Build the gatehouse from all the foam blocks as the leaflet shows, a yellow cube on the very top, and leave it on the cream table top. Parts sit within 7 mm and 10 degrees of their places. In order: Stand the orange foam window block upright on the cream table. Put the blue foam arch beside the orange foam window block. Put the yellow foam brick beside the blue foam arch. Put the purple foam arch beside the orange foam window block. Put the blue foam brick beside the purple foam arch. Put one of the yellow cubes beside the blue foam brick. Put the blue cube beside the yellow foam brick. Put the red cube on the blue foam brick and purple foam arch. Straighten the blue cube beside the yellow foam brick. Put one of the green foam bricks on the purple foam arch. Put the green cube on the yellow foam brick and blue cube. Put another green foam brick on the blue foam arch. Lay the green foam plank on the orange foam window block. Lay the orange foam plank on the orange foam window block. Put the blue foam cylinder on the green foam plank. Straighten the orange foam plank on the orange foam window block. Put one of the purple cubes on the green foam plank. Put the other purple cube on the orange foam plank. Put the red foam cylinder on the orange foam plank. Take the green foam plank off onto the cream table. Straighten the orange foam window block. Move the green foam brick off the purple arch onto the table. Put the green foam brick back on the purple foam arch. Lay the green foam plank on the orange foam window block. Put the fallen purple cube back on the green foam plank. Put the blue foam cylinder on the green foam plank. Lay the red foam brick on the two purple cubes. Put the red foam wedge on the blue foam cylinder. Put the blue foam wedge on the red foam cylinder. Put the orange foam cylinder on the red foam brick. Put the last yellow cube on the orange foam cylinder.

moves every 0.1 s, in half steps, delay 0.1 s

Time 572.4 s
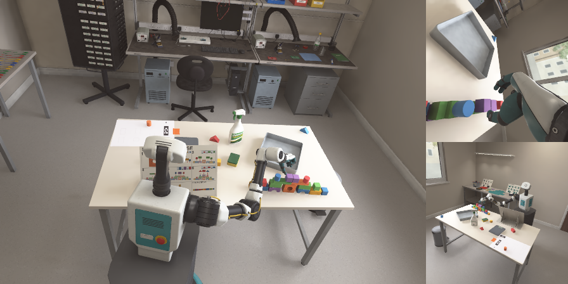C539 R632773534544589487551487585051t515514624i523579625m506579625r490540565l479539559e567777463

B493510490
B491514486
B488518482
B485522478
B483526474
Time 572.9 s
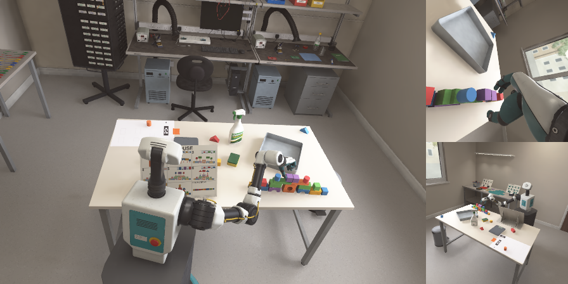C539 R630773523543589485555487583051t515514624i523579625m506579625r490540565l479539559e561778453

B481530470
B478534467
B476538463
B474541459
B473544456
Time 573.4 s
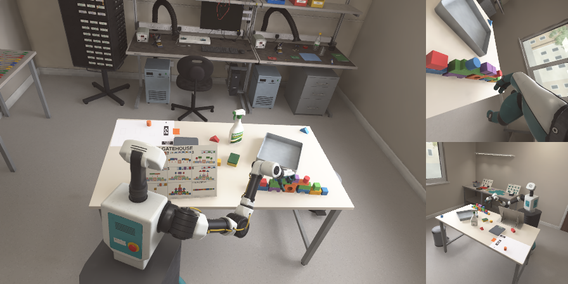C539 R620773492541589479565487575051t515514624i523579625m506579625r490540565l479539559e544778434

B471547454
B469550452
B467553449
B467555447
B466557444
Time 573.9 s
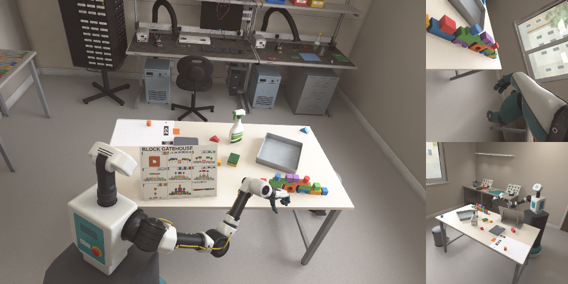C539 R601772454536589473578487562051t515514624i523579625m506579625r490540565l479539559e516777410

B464559443
B463560441
B462562440
B463562439
B462564438
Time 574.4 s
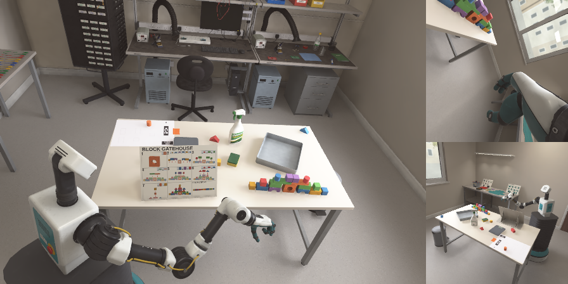C539 R573773417530589466588487546051t515514624i523579625m506579625r490540566l479539559e477777389

B462564438
B461564438
B462563439
B462564439
B463562440
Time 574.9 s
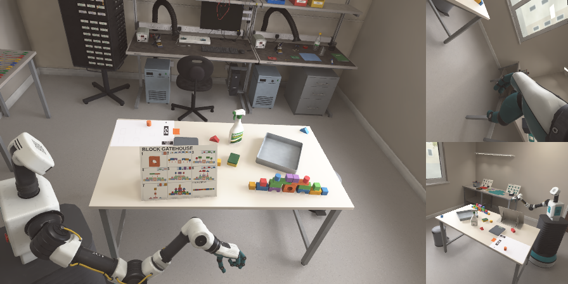C539 R528773379521589460597487523051t515514624i523579625m506579625r490540566l479539559e433777376

B463560441
B464558443
R498498499 B465558444
B467556446
B467554448
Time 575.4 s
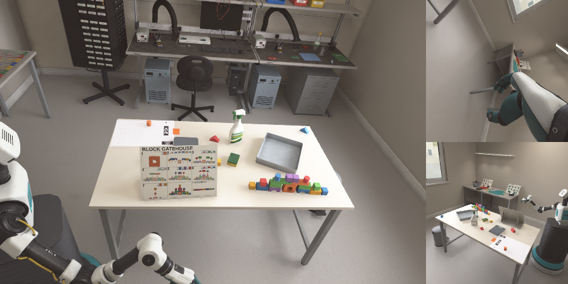C539 R484773356512589456599487502051t515514624i523579625m506579625r490540566l479539559e390777373

B469550451
B470548453
B472545455
B474541459
B476538462
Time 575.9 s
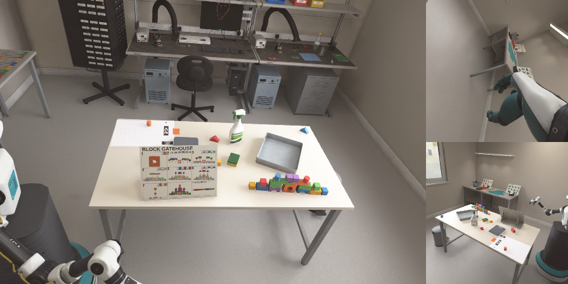C539 R449772345506589455598487487051t515514624i523579625m506579625r490540566l479539559e356777377

B478535466
B480531470
B482527473
B485523477
B488519481
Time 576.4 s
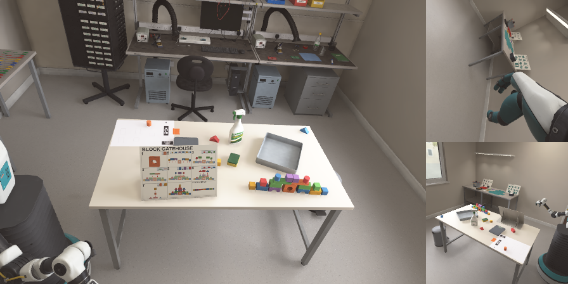C539 R422773341500589454596487476051t515514624i523579625m506579625r490540566l479539559e334777382

B490515485
B493511489
B496507494
hold
hold
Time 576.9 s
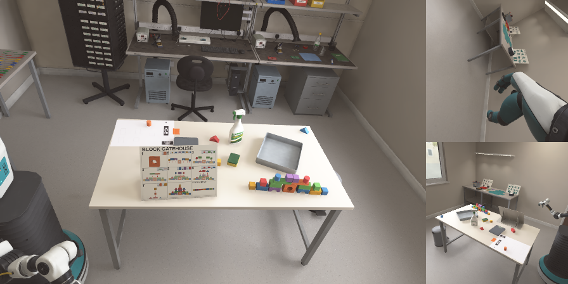C539 R412773340498589454595487472051t515514624i523579625m506579625r490540565l479539559e328777385

hold
hold
hold
hold
B499502499
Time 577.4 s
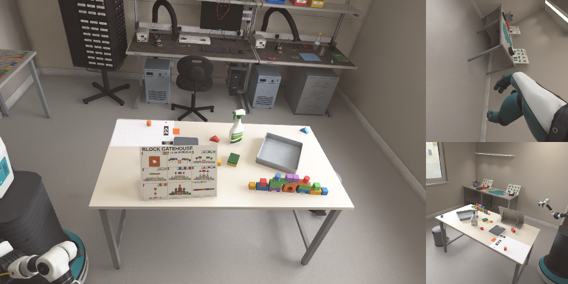C539 R413773340498589454595487472051t515514624i523579625m506579625r490540566l479539559e328778385

B498505496
B496508494
B495511491
B493515489
B491519486
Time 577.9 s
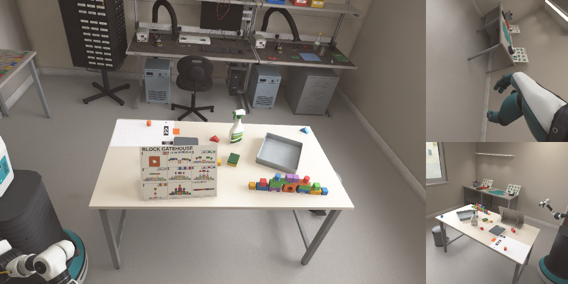C539 R407773341497589454594487470051t515514624i523579625m506579625r490540566l479539559e323778388

B490522484
B489524482
B488527480
B486531477
B484534475
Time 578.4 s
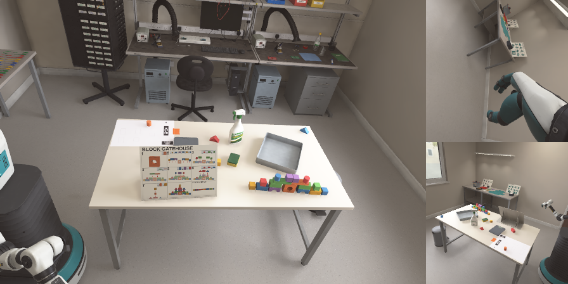C539 R391773344494589455592487463051t515514624i523579625m506579625r490540566l479539559e310778397

B483537473
B483539471
B482542468
B480545466
B478548465
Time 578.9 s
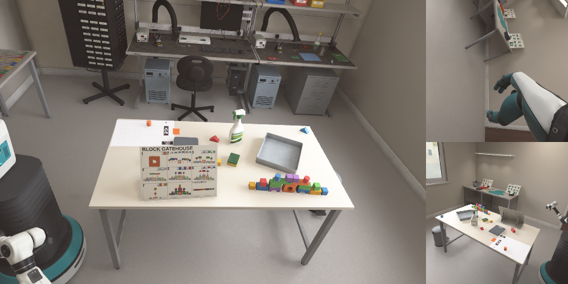C539 R366773351489589456587488453051t515514624i523579625m506579625r490540566l479539559e292778412

B478550464
B477553461
B476555459
B475557458
B475558457
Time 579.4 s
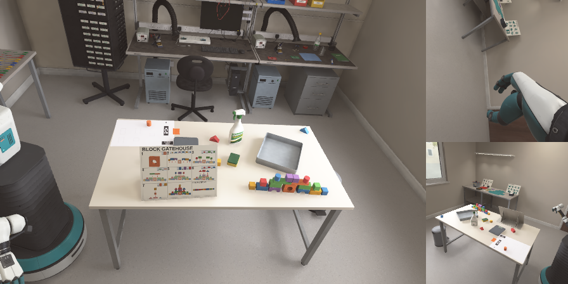C539 R338773364484589457581487443051t515514624i523579625m506579625r490540566l479539559e270778436

B474560455
B474562454
B473563454
B472565453
B472566452
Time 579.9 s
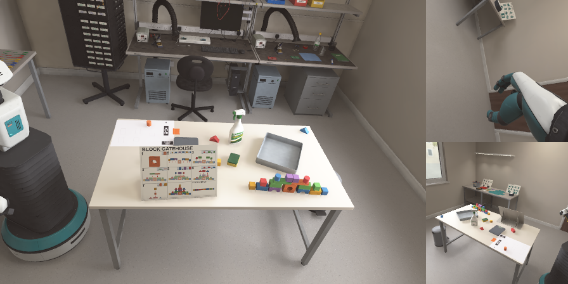C539 R301773387476589461569487429051t515514624i523579625m506579625r490540566l479539559e249778467

B472568450
B471569449
B471569449
B470569449
B470570448
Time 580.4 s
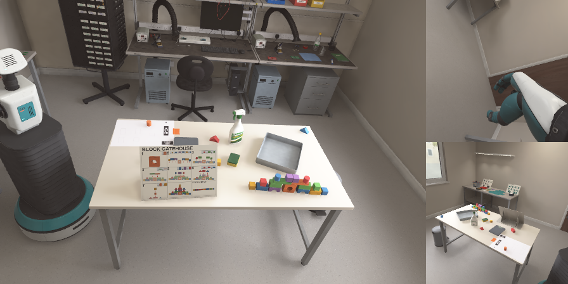C539 R272772413470589465557487419051t515514624i523579625m506579625r490540565l479539559e233777505

B470570448
B471570449
B471570449
B470570449
B471569449
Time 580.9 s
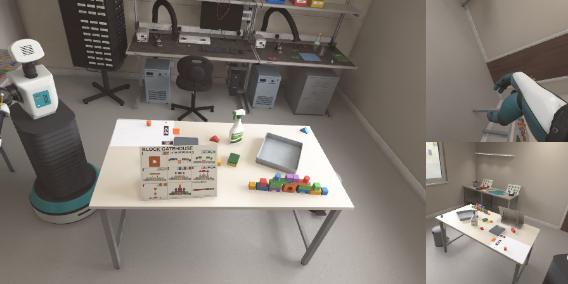C539 R243773452464589472539487409051t515514624i523579625m506579625r490540566l479539559e223778546

B471569449
B471568450
B471567451
B472566452
B473564453
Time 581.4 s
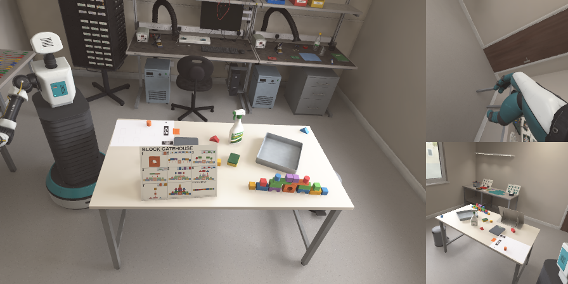C539 R225772487460589478523487404051t515514624i523579625m506579625r490540566l479539559e222777586

B473563453
B473562454
B474560456
B475558458
B476556459
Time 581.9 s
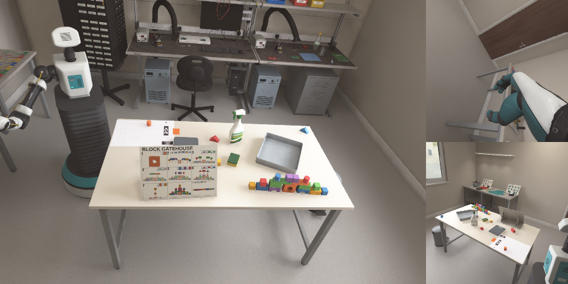C539 R213772528457589486506487401051t515514624i523579625m506579625r490540566l479539559e226777623

B477553460
B478551462
B478550464
B479547465
B481544467
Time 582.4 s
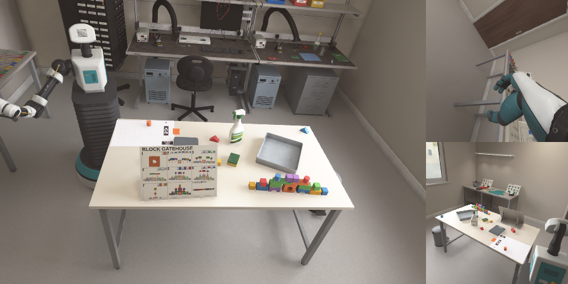C539 R209772560455589492492487401051t515514624i523579625m506579625r490540565l479539559e235777652

B482541469
B483539472
B484536474
B485533476
B486529478
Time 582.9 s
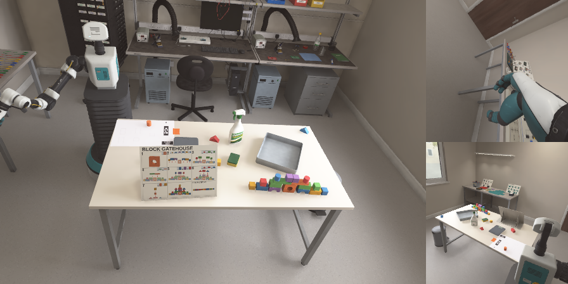C539 R208772584454589497482487402051t515514624i523579625m506579625r490540566l479539559e244777673

B488526480
B490523482
B491521485
B492517488
B493513490
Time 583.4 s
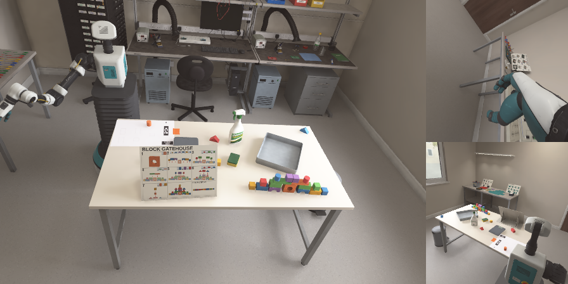C539 R209773597454589499477487404051t515514624i523579625m506579625r490540566l479539559e250777685

B495510492
B497507495
hold
hold
hold
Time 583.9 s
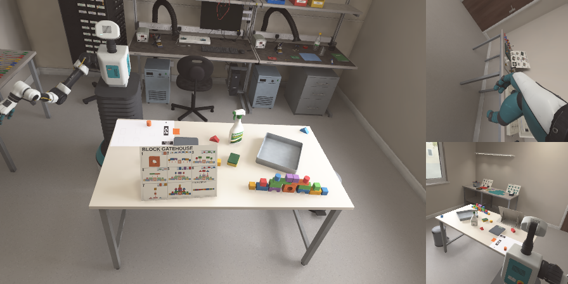C539 R210773602454589500475487404051t515514624i523579625m506579625r490540565l479539559e252777688

hold
hold
hold
hold
hold
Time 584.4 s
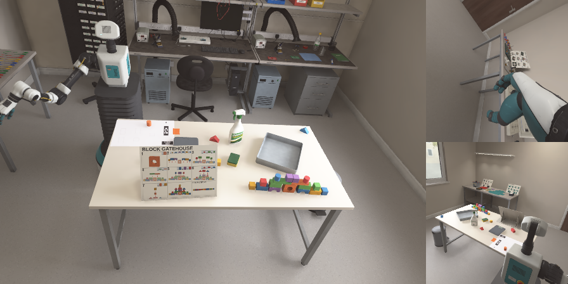C539 R210773602454589500475487404051t515514624i523579625m506579625r490540566l479539559e252778688

R502496502
B501503501
B502509501
B503515502
B504521504
B505527505
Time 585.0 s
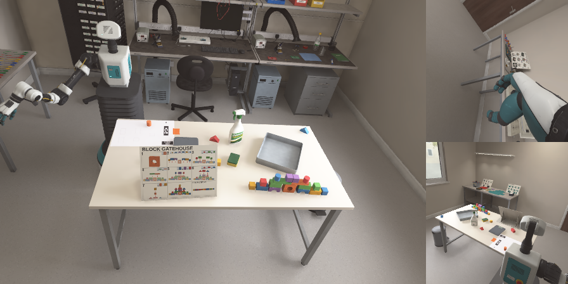C539 R218773600454589500475487404051t515514624i523579625m506579625r490540565l479539559e258778687

B506533506
B507538506
B508543507
B508548508
B509552510
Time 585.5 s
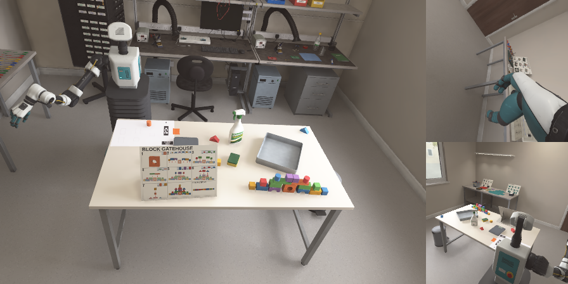C539 R241773596454589499478487403051t515514624i523579625m506579625r490540566l479539559e280778683

B510557510
B511561511
B512565511
B513567512
B513569512
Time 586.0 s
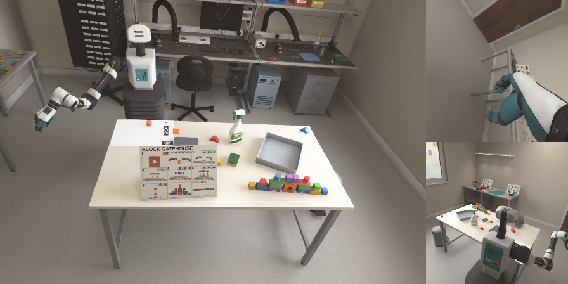C539 R284772589454589497482487402051t515514624i523579625m506579625r490540566l479539559e316778678

B513572513
B513575513
B513576513
B513576513
B514576513
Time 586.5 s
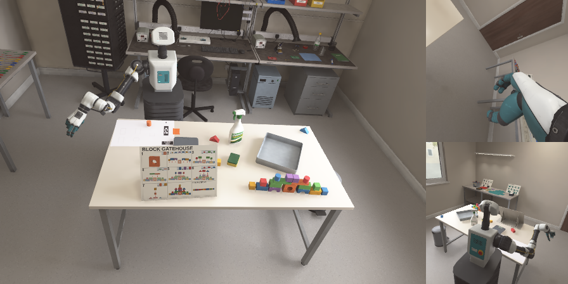C539 R327772584454589495486487402051t515514624i523579625m506579625r490540565l479539559e358778674

B514576514
B513575513
B513573513
B513572512
B513571513
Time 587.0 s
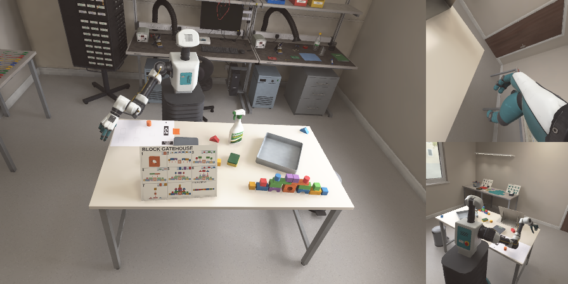C539 R374772580455589493491487401051t515514624i523579625m506579625r490540566l479539559e402777672

B512568512
B511564511
B511560510
B510556510
B509551509
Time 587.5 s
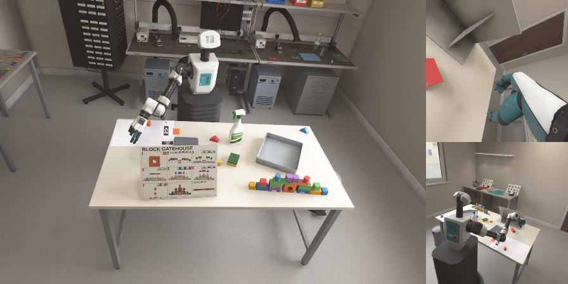C539 R415772579455589491495487401051t515514624i523579625m506579625r490540566l479539559e438777672

B509547508
B508543507
B507538507
B506532506
B505526505
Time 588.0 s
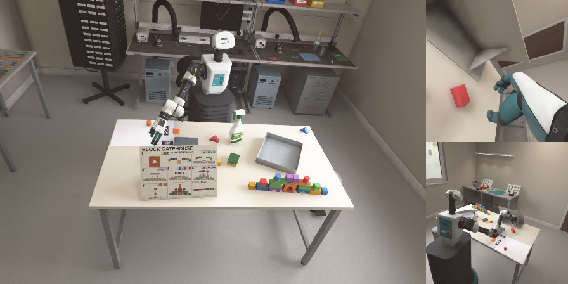C539 R441772579455589490497487401051t515514624i523579625m506579625r490540566l479539559e462777672

B504520503
B502514502
B501508501
hold
hold
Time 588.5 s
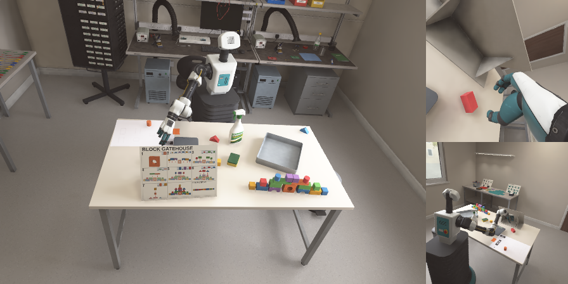C539 R449773579456589489498487401051t515514624i523579625m506579625r490540566l479539559e469777673

hold
hold
hold
hold
hold
